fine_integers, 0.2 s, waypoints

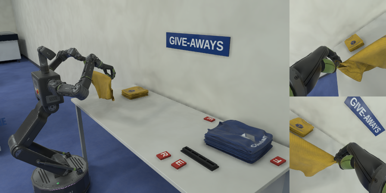R 426 -366 344, 22 -2 -98, 97 -10 22, 0, tips 14 53 119, 21 53 125, 2 57 126, -12 49 122, -28 51 109. L 433 78 339, 20 0 -98, -98 -6 -20, 0, tips 15 -52 119, 23 -55 125, 5 -55 125, -13 -49 122, -27 -52 109. Base. Camera -386 -2026 828, 53 78 -34, 82 -57 -3
42619,-36570,34381,22059,19949,2272,0,1363,5321,11894,2129,5276,12470,157,5680,12619,-1230,4865,12198,-2780,5086,10926,43256,7756,33888,-21830,20460,-2239,0,1468,-5244,11911,2273,-5484,12517,531,-5462,12468,-1262,-4945,12201,-2719,-5207,10929,0,0,0

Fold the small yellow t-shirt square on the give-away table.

41794,-36306,26101,22255,20132,1891,0,2118,8004,9970,1926,3119,11327,467,4159,11811,-1230,4858,12198,-2769,5177,10927,42324,7609,25592,-22113,20545,-1850,0,2129,-8027,9988,1895,-3074,11290,518,-4271,11855,-1262,-4938,12201,-2756,-5286,10929,-3,61,1
